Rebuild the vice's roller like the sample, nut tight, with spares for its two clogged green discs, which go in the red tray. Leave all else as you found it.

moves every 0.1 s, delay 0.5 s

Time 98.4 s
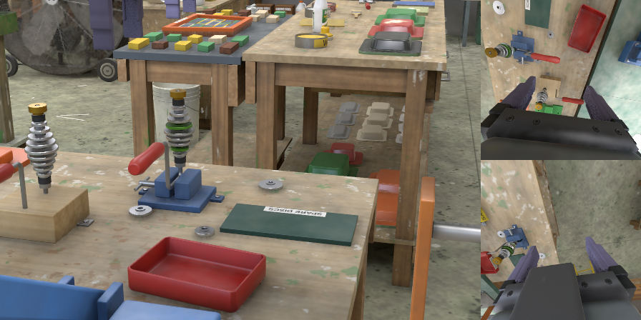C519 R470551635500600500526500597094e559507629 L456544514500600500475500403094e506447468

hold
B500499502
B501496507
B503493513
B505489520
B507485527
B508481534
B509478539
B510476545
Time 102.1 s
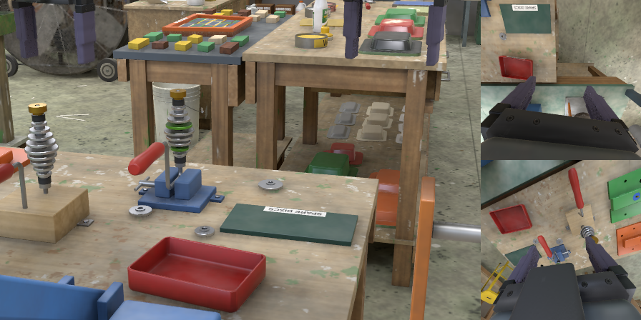C519 R433551514500600500409500541094e455507603 L550544482500600500591500460094e603447522

B503492515
B502495509
hold
hold
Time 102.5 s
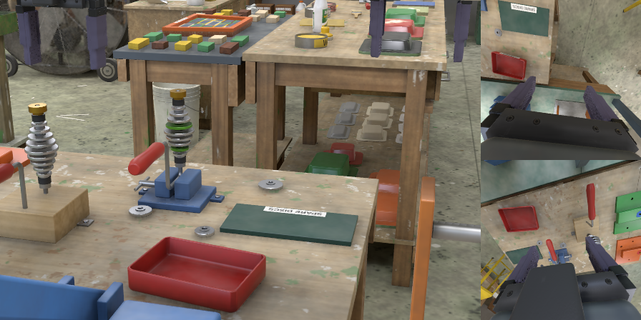C519 R439551504500600500404500529094e449507594 L559544486500600500596500471094e607447532

hold
hold
hold
hold
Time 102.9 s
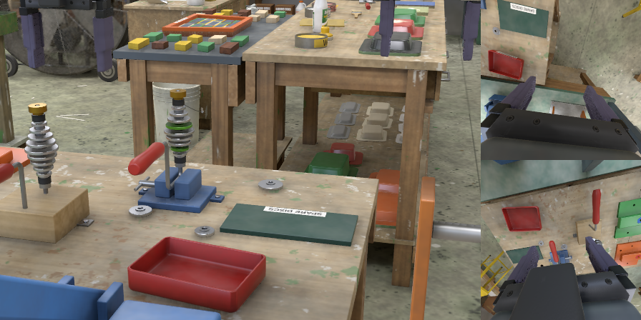C519 R441551501500600500403500525094e447507590 L562544487500600500597500475094e608447537

L499500500500501500500
L498501501500504500500
L497502502499508500500
L496503504499511500500
L495504505499514500500
L493504505498517500500
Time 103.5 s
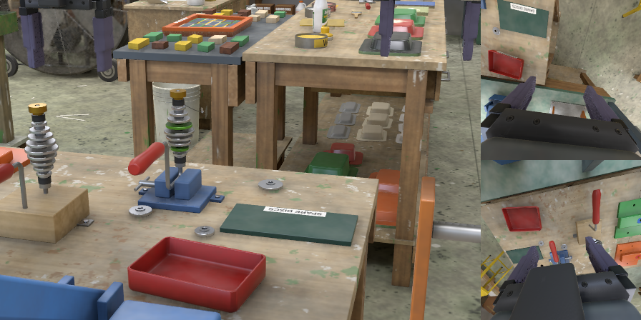C519 R441551501500600500403500526094e447507590 L562544487500600500597500475094e608447537

L491505507498520500500e501505501
L490505508498523500500e501506501
L489506509497526500500e502504501
L488506510497528500500e502504501
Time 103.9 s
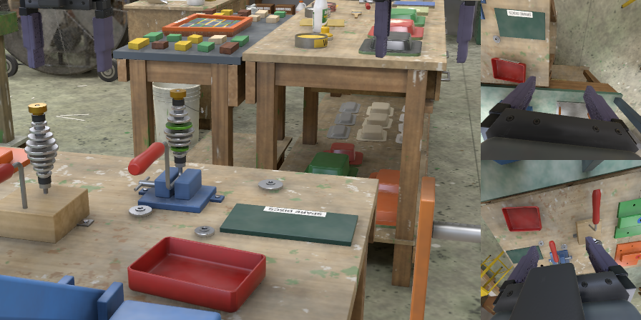C519 R441551501500600500403500526094e447507590 L560545488500600499592500462094e608447537

L486505511497530499500e501505501
L484505513496532499500e501504501
L483506515496535499500e501504501
L483505515496537499500e502506502
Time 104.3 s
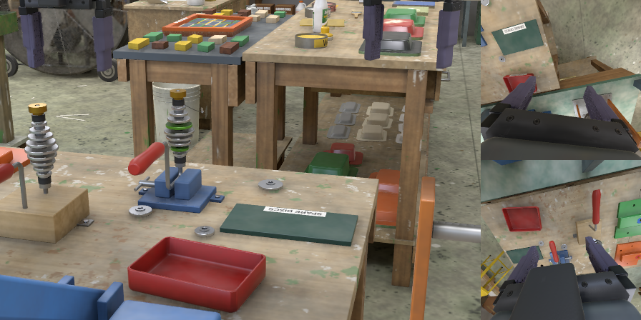C519 R441551500500600500403500526094e447507590 L556547491499600496575498434094e608449537

L482504516495537499500e502506502
L481504518494538499500e503504502
L481503520494540499500e502505502
L481502521494540498500e502506502
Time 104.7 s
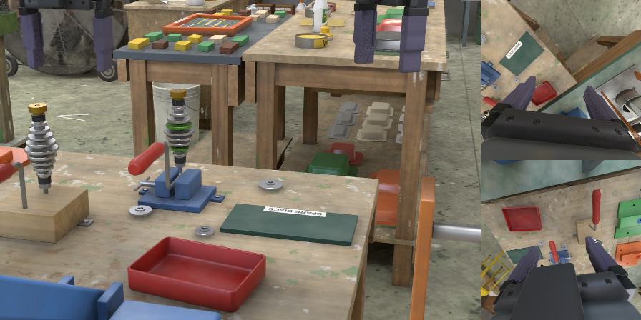C519 R441551501500600500403500526094e447508590 L550550497497600491536492407094e609451538

L481501521493540498500e503505502
L480500522492540499500e503506503
L481498524491540498500e503506503
L481497524491539498500e502507503
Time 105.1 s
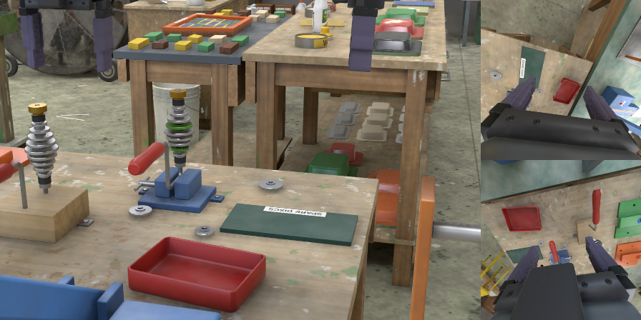C519 R441551501500600500403500526094e447507590 L542552505492599486479485404094e609453538

L481496524491538498500e502505502
L483496524490537498500e502504502
L483494524489536498500e503506503
L484493524489534498500e503506503
